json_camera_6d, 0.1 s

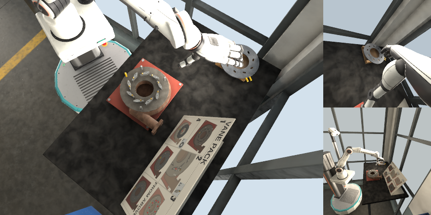R 183 -183 877, 2 32 95, 98 -20 4, 136, tips 21 -42 156, 30 176 157, 6 176 158, -17 177 152, -41 171 126. Base. Camera 881, 0 -32 -95
{"arm": {"position": [0.183, -0.183, 0.877], "rotation": [-0.200, -0.925, 0.323, 0.979, -0.197, 0.044], "gripper": 0.136, "thumb": [0.021, -0.042, 0.156], "index": [0.030, 0.176, 0.157], "middle": [0.006, 0.176, 0.158], "ring": [-0.017, 0.177, 0.152], "little": [-0.041, 0.171, 0.126]}, "base": [0.000, 0.000, 0.000]}

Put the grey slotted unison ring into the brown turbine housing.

{"arm": {"position": [0.231, -0.198, 0.887], "rotation": [-0.235, -0.916, 0.325, 0.972, -0.232, 0.049], "gripper": 0.136, "thumb": [0.021, -0.043, 0.155], "index": [0.030, 0.176, 0.157], "middle": [0.006, 0.177, 0.158], "ring": [-0.017, 0.177, 0.153], "little": [-0.042, 0.173, 0.125]}, "base": [0.000, 0.000, 0.000]}
